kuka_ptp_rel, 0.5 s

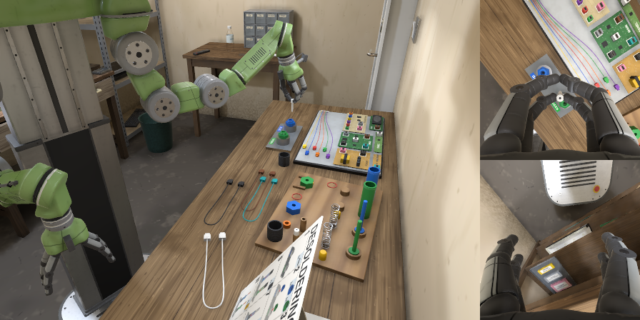R joints -15 -54 55 111 122 146 51, 272 -145 795, 0 0 -100, 9 100 0, 126, tips 18 -74 147, 18 74 147, -18 74 147, -18 -74 147. L joints 75 17 63 46 129 134 -136, 227 754 983, 7 33 -94, 98 -19 0, 0, tips 18 5 145, 18 -8 144, -18 -12 146, -18 13 146. Torso joints 645. Base. Camera 959 -232 1427, -63 58 -51, 69 72 -3

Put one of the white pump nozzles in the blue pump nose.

R: PTP_REL {A1 0.17, A2 0.00, A3 -0.01, A4 -0.02, A5 0.07, A6 -0.05, A7 -0.12}
L: PTP_REL {A1 4.63, A2 8.01, A3 -12.13, A4 -2.57, A5 6.51, A6 -10.67, A7 7.19}
L: GRIP(1.7)
L: SET_thumb({thumb_x 0.0, thumb_y 6.8, thumb_z 3.0})
L: SET_index({index_x 0.0, index_y -8.9, index_z 3.7})
L: SET_middle({middle_x 0.0, middle_y -9.0, middle_z 4.3})
L: SET_ring({ring_x 0.0, ring_y 8.3, ring_z 4.6})
